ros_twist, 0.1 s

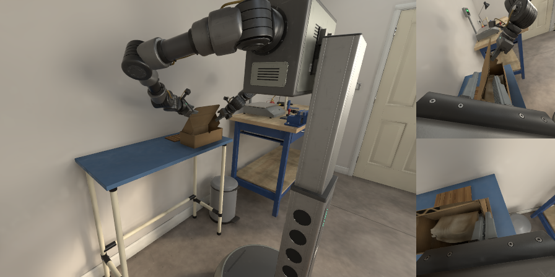R 578 -258 136, 76 -2 -65, -3 -100 0, 2. L 569 -22 233, 16 -94 -28, -82 3 -57, 32. Base. Camera -235 777 431, 62 -72 -31, -75 -66 3

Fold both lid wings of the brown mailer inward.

right_twist: {linear: {x: 0.000, y: 0.000, z: 0.000}, angular: {x: 0.00, y: 0.00, z: 0.00}}
right_gripper: {position: 0.000}
left_twist: {linear: {x: 0.011, y: -0.044, z: -0.012}, angular: {x: 0.00, y: 0.00, z: 0.00}}
left_gripper: {position: 0.032}
cmd_vel: {linear: {x: 0.000, y: 0.000}, angular: {z: 0.00}}
